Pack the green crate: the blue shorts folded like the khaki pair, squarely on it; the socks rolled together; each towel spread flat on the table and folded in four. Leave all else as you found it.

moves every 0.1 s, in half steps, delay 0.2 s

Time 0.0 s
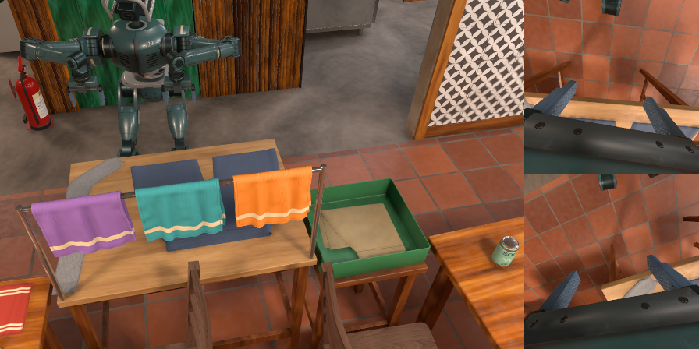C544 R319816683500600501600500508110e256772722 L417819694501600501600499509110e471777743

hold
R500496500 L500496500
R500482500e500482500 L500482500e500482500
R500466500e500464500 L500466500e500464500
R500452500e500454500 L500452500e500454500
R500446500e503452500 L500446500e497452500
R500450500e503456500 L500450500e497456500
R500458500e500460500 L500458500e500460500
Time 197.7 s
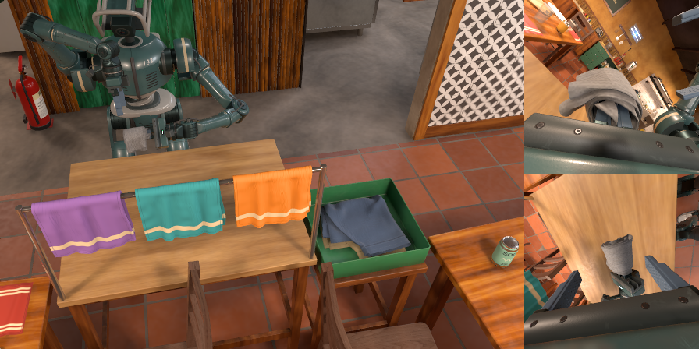C544 R379769611509595469482532593104e304710654 L384795606402500479484434573004e480816676

hold
hold
hold
hold
R502512499
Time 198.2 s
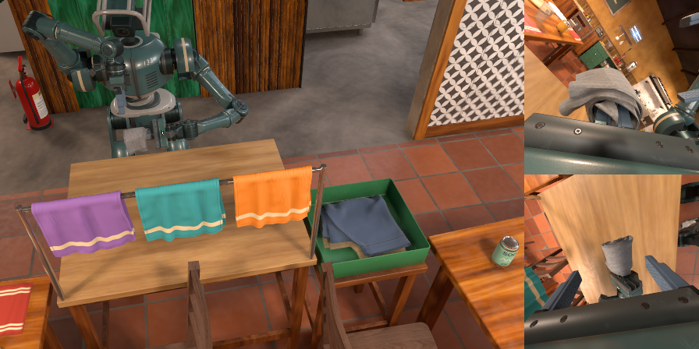C544 R380769611507594467480534592104e305709654 L384796606402500479484433573004e480816676

R502524499500500500503
R503540498
R505550494
R506556491
R505556489
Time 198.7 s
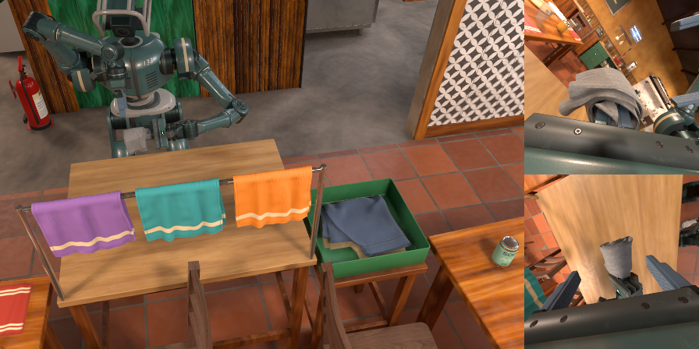C544 R380775611507594467480534592107e306710652 L384796606402500479484433573004e480816676

R503556491499498498500
R504556488
R504554488
R504552485
R505552482
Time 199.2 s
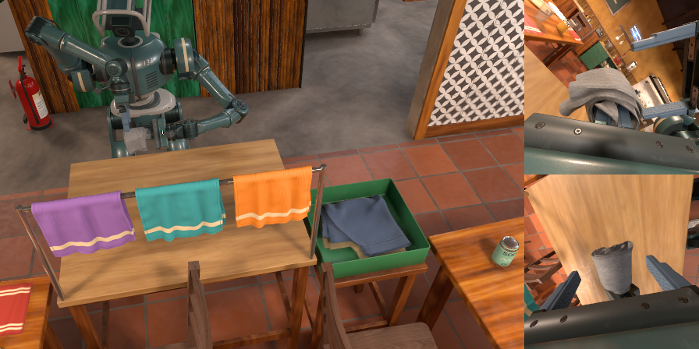C544 R381790608508594467479534592107e310713648 L384796606402500479484433573004e480816676

R503552481
R503542483
R501530487
R503514493
R500504497
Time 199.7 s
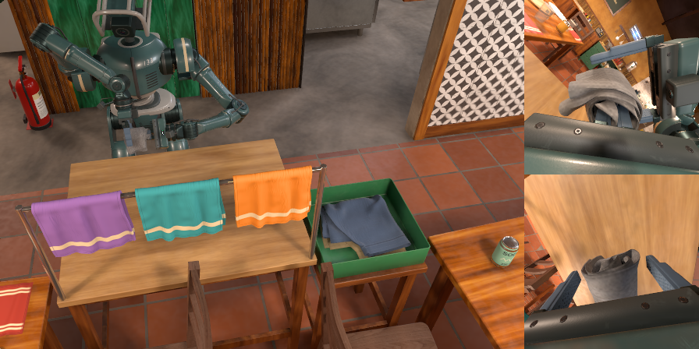C544 R382802604508594467480534592107e314716643 L384796606402500479484433573004e480816676

hold
hold
hold
R500500500500500500496
hold
R500500500500500500496
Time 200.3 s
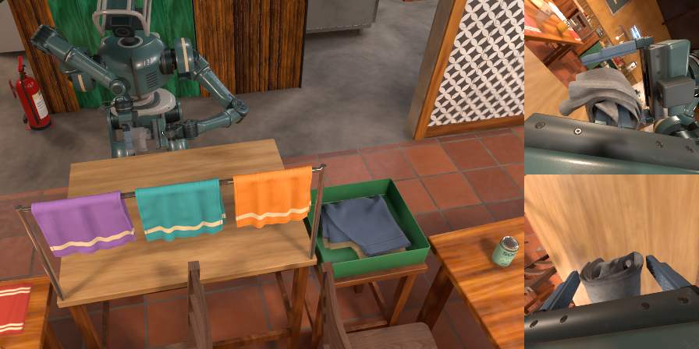C544 R382803603508594467479534592105e315716643 L384796606402500479484433573004e480816676

R500500500500500500496
R500500500500500500496
R500500500500500500496
R500500500500500500496
R500500500500500500497
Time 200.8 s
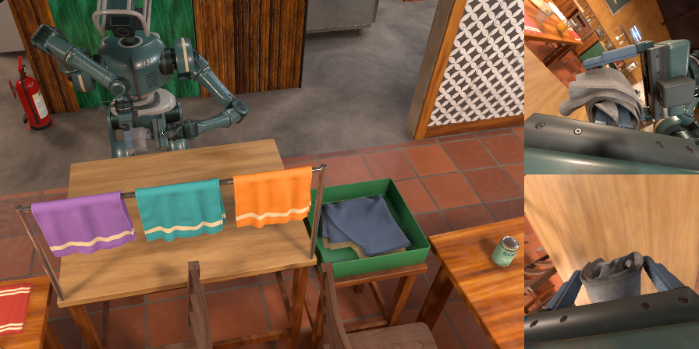C544 R382803603508594467479534592095e315716643 L384796606402500479484433573004e480816676

R500500500500500500496
hold
R500500500500500500496
hold
R500500500500500500496
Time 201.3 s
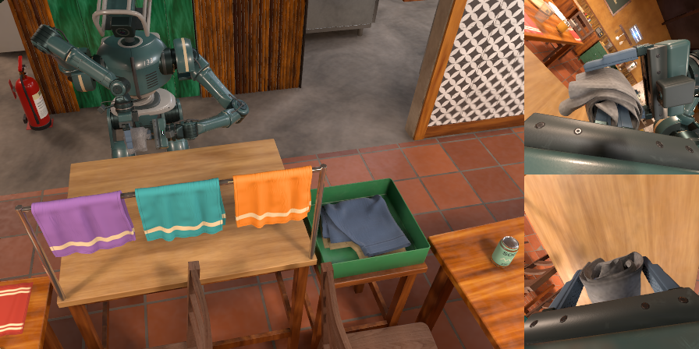C544 R382803603508594467480534592085e315716643 L384796606402500479484433573004e480816676

hold
R500500500500500500496
hold
R500500500500500500497
hold
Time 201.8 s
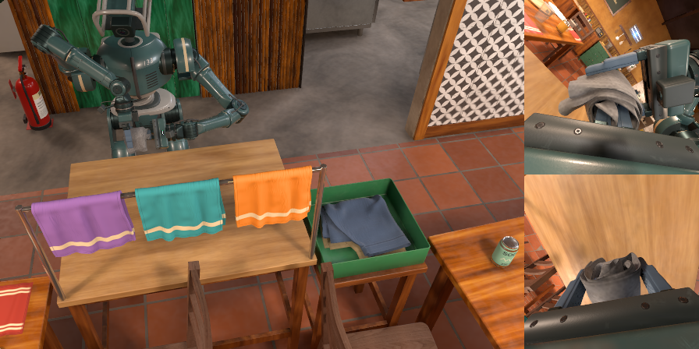C544 R382803603508594467479534592077e315716643 L384796606402500479484433573004e480816676

R500500500500500500496
hold
R500500500500500500496
hold
R501500502500500500496
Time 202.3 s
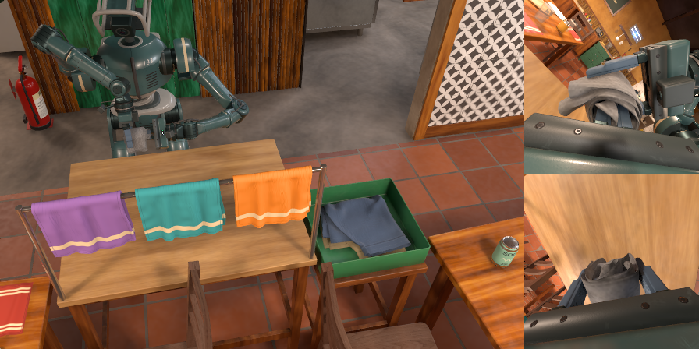C544 R382803603508594467479534592066e315716643 L384796606402500479484433573004e480816676

hold
R500500500500500500497
hold
R500500500500500500496
hold
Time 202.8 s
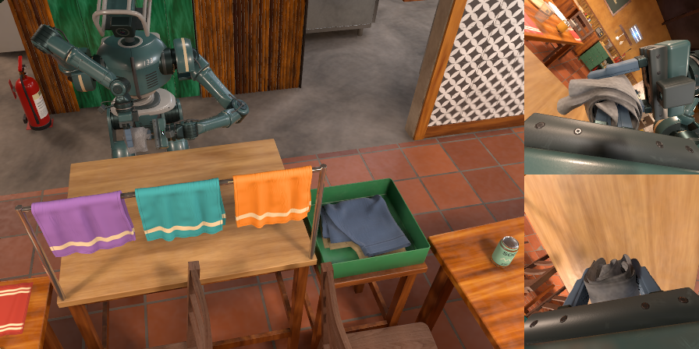C544 R382803603508594467480534592059e315716643 L384796606402500479484433573004e480816676

R500500500500500500496
hold
R500500500500500500496
hold
R501500502500500500496
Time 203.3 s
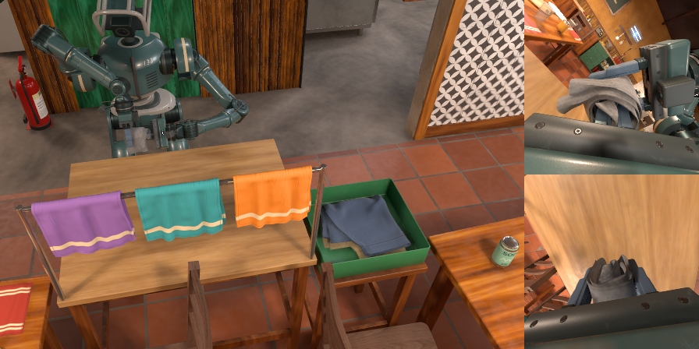C544 R382803603508594466480534592049e315716643 L384796606402500479484433573004e480816676

hold
R498500501500500500496
hold
hold
hold
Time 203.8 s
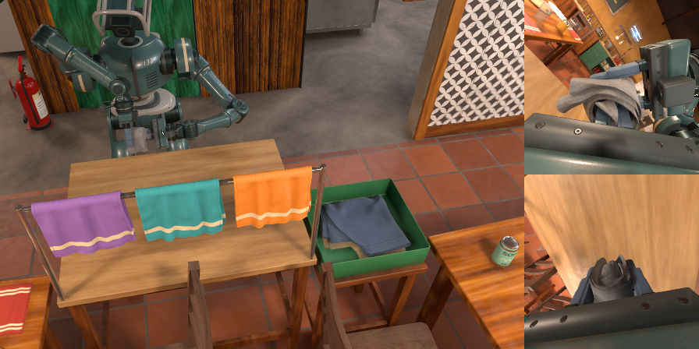C544 R382803603508594466480535592046e315716643 L384796606402500479485433573004e480816676

R501500502501500502496
hold
hold
R501502502502500499500
hold
R498500501
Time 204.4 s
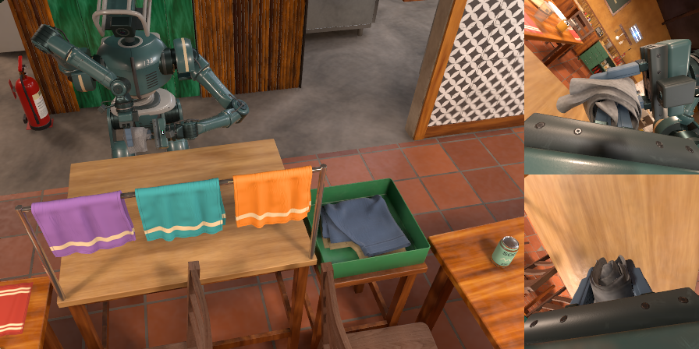C544 R382803603507594466479535592045e315716643 L384796606402500479485433573004e480816676

hold
hold
hold
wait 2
L502500499504498502500
L502500499508498501500
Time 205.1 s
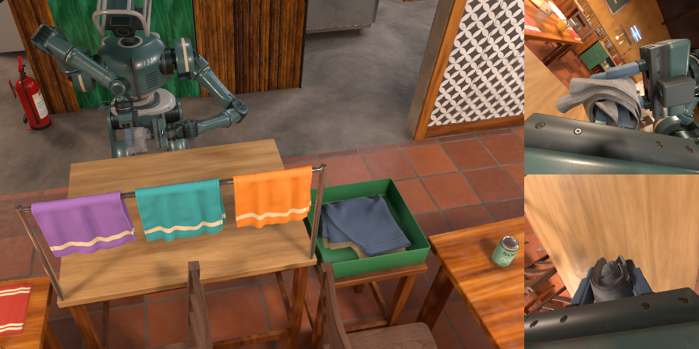C544 R382803603508594466480534592045e315716643 L384796606402500479485433573004e480816676

L502500499514500502500
L502500499518500505500
R500502500500500500506 L500500497521498505500
L500500497519498503500
R501500502500500500506 L502500499519498503500
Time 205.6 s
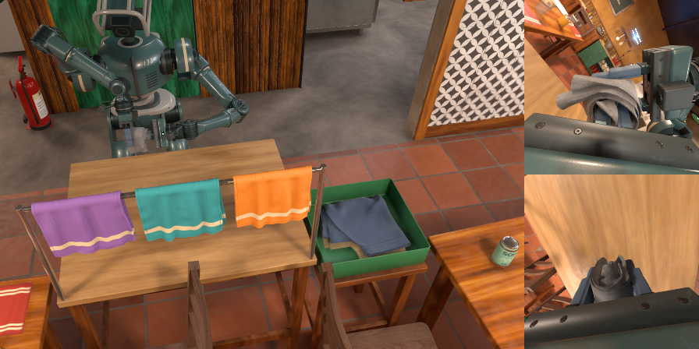C544 R382803603508594467480534592044e315717642 L384796606402500479486424564004e481815676

L502500499521498505500
R501500502500500500506 L502500499521500505500
L502500499521500505510
R500500500498500501506 L500500497521498505504
L500500497521498505504
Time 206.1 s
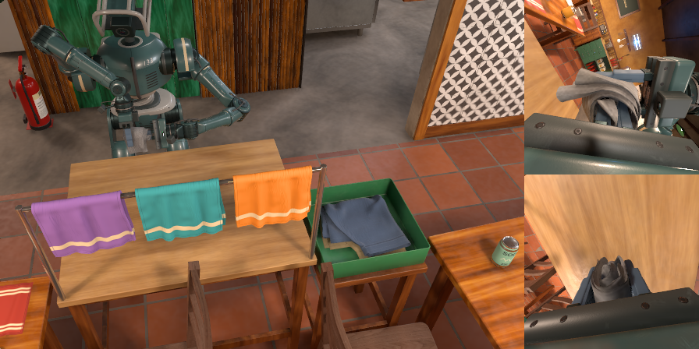C544 R382803603508594467480534592041e315717642 L384796606402500479489414550008e482814676

R500500503500500500506 L502500499519500503500
R500500503 L502500499519500503500
R500500503500500500506 L503500498514498502500
L503500498508498501500
R501498502500500500506 L506500498
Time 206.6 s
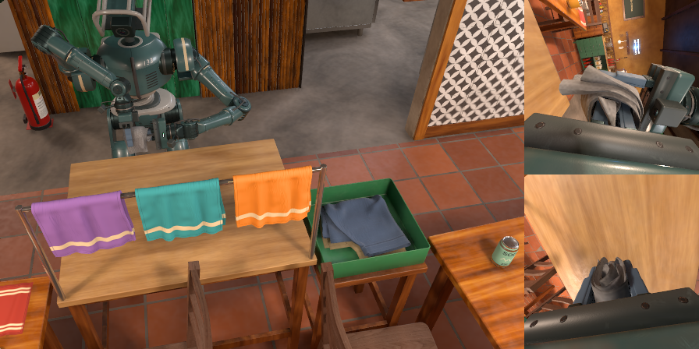C544 R382803603507594467480534592038e315717642 L384795606402500479493407535010e483812676

L509502499
R498500501 L512502499
L514502500
R496500501498500501506 L514500500
L512500499
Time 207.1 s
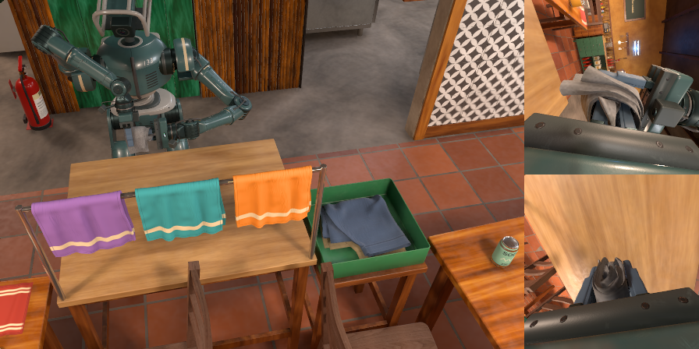C544 R383803603508594467480534592037e315717642 L386796607402500479493406533010e483812677

R498500501500500500506
hold
R500500500500498500506
hold
R500500503500500500506
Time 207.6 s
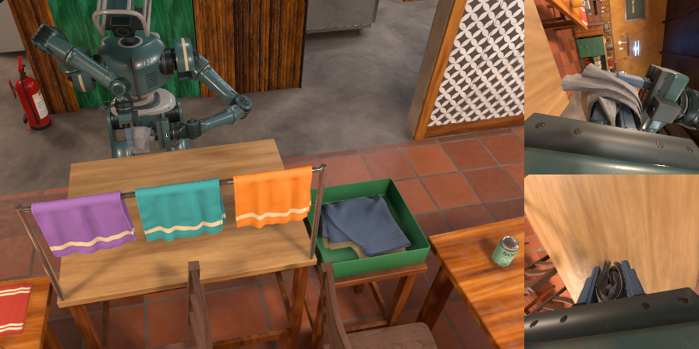C544 R382803603508594466480535592030e315716643 L387796607402500478493406533011e484812678

hold
R501500502502500499506
hold
R501500502500500500506
hold
